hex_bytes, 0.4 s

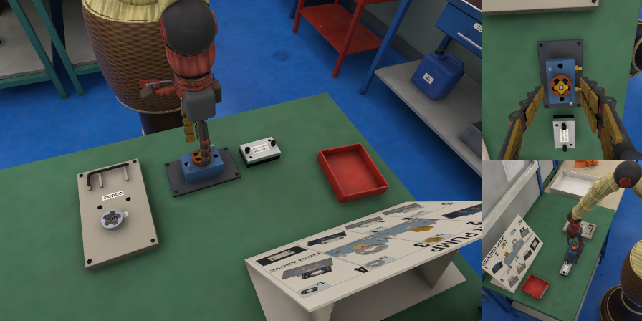R -63 517 427, 1 100 0, -37 1 93, 62. Base. Camera 619, 4 80 60, 100 -5 0

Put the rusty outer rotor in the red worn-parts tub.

80680582F800800800873800800800
